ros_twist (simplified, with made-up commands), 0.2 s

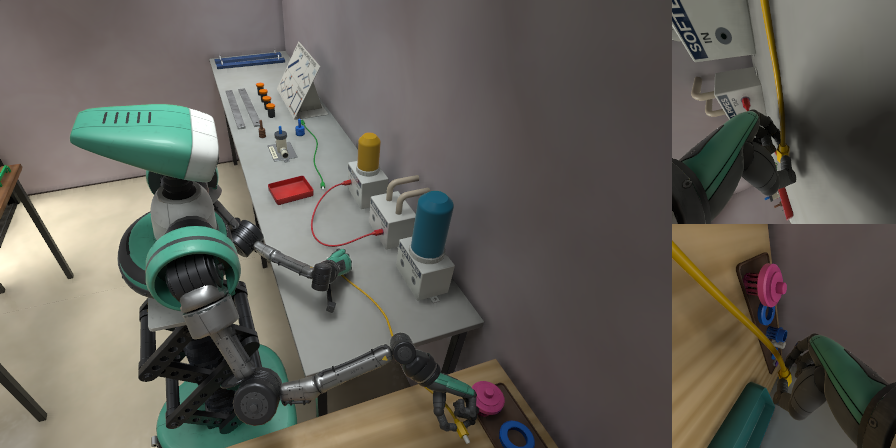R 508 -605 88, -10 -79 -61, 99 -5 -10, 6, tips 17 32 107, 18 60 109, 6 45 63, -10 43 56, -22 42 51. L 430 38 6, -10 82 -57, -100 -8 5, 8, tips 17 -30 106, 18 -61 108, 6 -43 74, -10 -40 66, -21 -39 60. Base. Camera 120 -901 1015, 25 72 -64, 95 -33 0

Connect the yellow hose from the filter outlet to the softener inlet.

right_twist: {linear: {x: 0.000, y: 0.000, z: 0.000}, angular: {x: 0.00, y: 0.00, z: 0.00}}
right_gripper: {position: 0.000}
right_thumb: {thumb_x: 0.000, thumb_y: 0.000, thumb_z: 0.000}
right_index: {index_x: 0.000, index_y: 0.000, index_z: 0.000}
right_middle: {middle_x: 0.000, middle_y: 0.000, middle_z: 0.000}
right_ring: {ring_x: 0.000, ring_y: 0.000, ring_z: 0.000}
right_little: {little_x: 0.000, little_y: 0.000, little_z: 0.000}
left_twist: {linear: {x: -0.004, y: 0.001, z: -0.002}, angular: {x: 0.00, y: 0.00, z: 0.00}}
left_gripper: {position: 0.006}
left_thumb: {thumb_x: 0.000, thumb_y: 0.005, thumb_z: 0.001}
left_index: {index_x: 0.001, index_y: -0.006, index_z: 0.001}
left_middle: {middle_x: 0.000, middle_y: 0.000, middle_z: 0.000}
left_ring: {ring_x: 0.000, ring_y: 0.000, ring_z: 0.000}
left_little: {little_x: 0.000, little_y: 0.000, little_z: 0.000}
cmd_vel: {linear: {x: 0.000, y: 0.000}, angular: {z: 0.00}}
